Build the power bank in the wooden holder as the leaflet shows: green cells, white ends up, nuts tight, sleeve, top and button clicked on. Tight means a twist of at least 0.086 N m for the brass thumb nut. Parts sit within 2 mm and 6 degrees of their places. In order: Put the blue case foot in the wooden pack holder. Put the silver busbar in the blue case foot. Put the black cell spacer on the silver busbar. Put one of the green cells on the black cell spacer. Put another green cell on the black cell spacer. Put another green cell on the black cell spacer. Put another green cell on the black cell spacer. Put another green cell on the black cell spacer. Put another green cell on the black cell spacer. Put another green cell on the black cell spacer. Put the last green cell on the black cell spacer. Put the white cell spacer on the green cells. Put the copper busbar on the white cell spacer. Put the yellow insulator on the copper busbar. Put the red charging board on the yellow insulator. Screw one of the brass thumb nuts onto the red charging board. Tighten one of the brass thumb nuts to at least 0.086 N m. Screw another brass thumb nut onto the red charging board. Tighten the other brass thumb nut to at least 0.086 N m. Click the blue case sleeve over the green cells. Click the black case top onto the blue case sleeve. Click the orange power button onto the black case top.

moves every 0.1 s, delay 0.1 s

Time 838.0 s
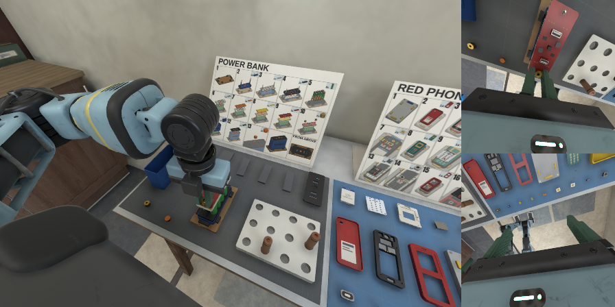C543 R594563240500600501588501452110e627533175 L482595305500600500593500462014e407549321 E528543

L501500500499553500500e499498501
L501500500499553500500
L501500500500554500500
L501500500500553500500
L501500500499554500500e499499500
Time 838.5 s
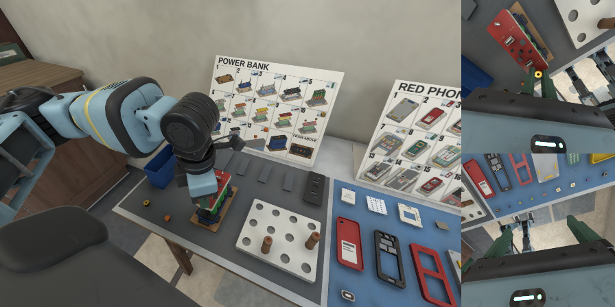C543 R594562240500600501588501452110e627533175 L482595305499600500518500402014e407549321 E528543

L500500499499554500500
L500500499499554499500
L500500499499554500500
L501500499499553500500e501499500
L501500499499553500500
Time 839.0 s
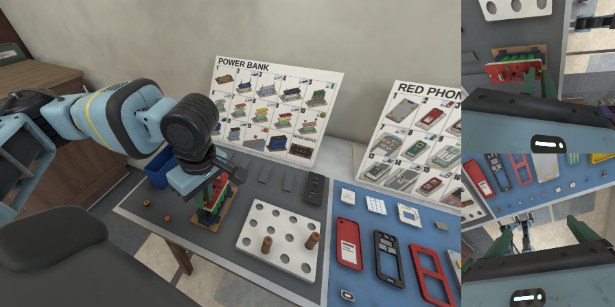C543 R594562240500600501588501452110e627533175 L482595305500600500426500433014e407550321 E528543

L500500499499554500500
L500500499499553500500
L500500499499554500500
L500500499499554500500e501498500
L500500499500554500500
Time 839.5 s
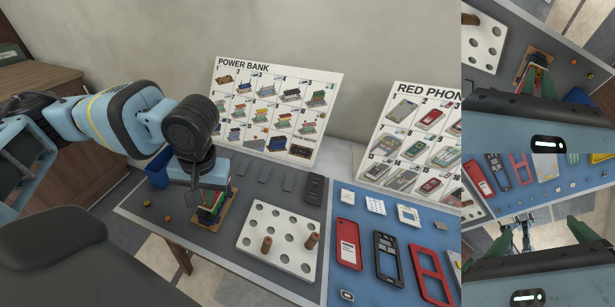C543 R594563240500600501588501452110e627533175 L482595306500600500404500527014e407551321 E528543

L500500499500553500500
L499500499499553500500
L499500499499553500500e499499500
L499500499500553501500
L499500499500550501500
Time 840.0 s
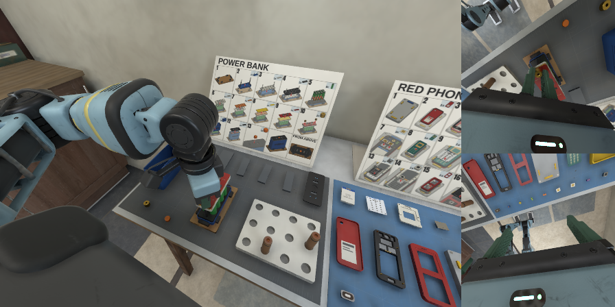C543 R594562240500600501588501452110e627533175 L482595305501600500471500596014e407550321 E528543

L499500500499532500500
hold
hold
L500500500
L500500500500500500515
L500500500500500500507
